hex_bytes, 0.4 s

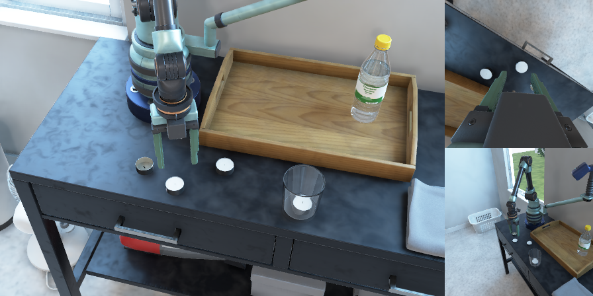R -80 821 734, 0 100 0, -98 0 -18, 54. Camera 1673, 1 73 68, 100 -1 0

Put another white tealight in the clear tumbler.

7E783D93380080584054A
